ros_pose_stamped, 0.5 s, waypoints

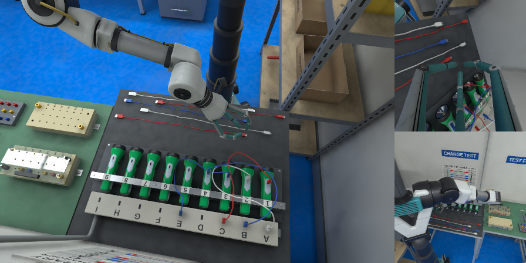R 419 -156 888, 35 55 -76, 92 -2 40, 22, tips 0 -17 199, 15 8 200, -15 9 200. Base. Camera 668 -429 1594, -39 17 -91, 40 92 0
pose: {position: {x: 0.4194, y: -0.1563, z: 0.8878}, orientation: {x: -0.627, y: -0.698, z: -0.341, w: 0.058}}
gripper: {position: 0.0217}
thumb: {thumb_x: 0.0000, thumb_y: -0.0171, thumb_z: 0.1993}
index: {index_x: 0.0150, index_y: 0.0085, index_z: 0.1996}
middle: {middle_x: -0.0152, middle_y: 0.0087, middle_z: 0.1996}
base: {forward: 0.0000, left: 0.0000, turn_left: 0.000}

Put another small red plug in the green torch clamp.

pose: {position: {x: 0.3984, y: -0.1386, z: 0.8377}, orientation: {x: -0.671, y: -0.630, z: -0.381, w: 0.088}}
gripper: {position: 0.0214}
index: {index_x: 0.0150, index_y: 0.0086, index_z: 0.1996}
middle: {middle_x: -0.0153, middle_y: 0.0088, middle_z: 0.1996}
base: {forward: 0.0000, left: -0.0001, turn_left: 0.000}
